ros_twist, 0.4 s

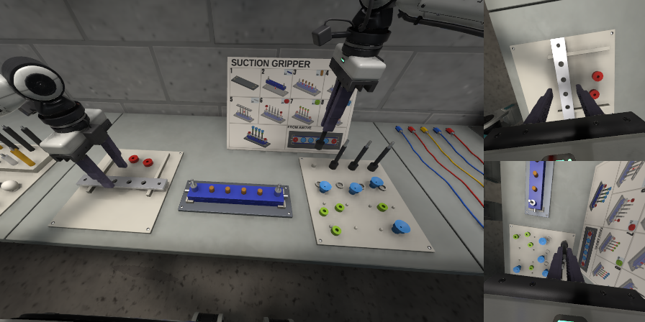R 542 -196 172, 0 0 -100, 100 0 0, 10. L 436 377 58, 0 0 -100, 100 0 0, 60. Base. Head 3 47. Camera 149 4 445, 68 4 -74, 6 -100 0

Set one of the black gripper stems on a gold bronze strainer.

right_twist: {linear: {x: -0.089, y: 0.209, z: 0.074}, angular: {x: 0.00, y: 0.00, z: 0.00}}
right_gripper: {position: 0.000}
left_twist: {linear: {x: 0.000, y: 0.000, z: 0.000}, angular: {x: 0.00, y: 0.00, z: 0.00}}
left_gripper: {position: 0.060}
cmd_vel: {linear: {x: 0.000, y: 0.000}, angular: {z: 0.000}}
head: {pan: 0.00, tilt: 0.00}
